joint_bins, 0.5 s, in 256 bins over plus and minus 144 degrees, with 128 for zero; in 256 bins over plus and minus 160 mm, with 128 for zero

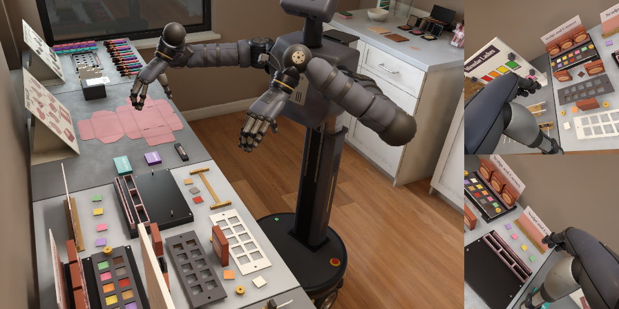R joints 86 38 -53 100 -120 102 -132, 586 -187 388, 0 0 -100, 100 0 0, 96, tips 15 -12 123, 21 106 124, 4 106 125, -13 107 122, -28 104 102. L joints 103 54 -68 108 78 -97 51, 524 240 430, 0 0 -100, -100 0 0, 96, tips 15 12 123, 21 -106 124, 4 -106 125, -13 -107 122, -28 -104 102. Torso joints 718. Base. Camera 1201 910 1019, -54 -62 -56, -76 65 1

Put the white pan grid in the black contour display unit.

128 128 128 128 128 128 128 255 128 128 128 128 128 128 128 128 128 128 128 128 128 128 128 128 128 128 128 128 128 128 207 128 128 128 124 128 128 129 171 107 129 173 115 131 160 132 128 128 128 128
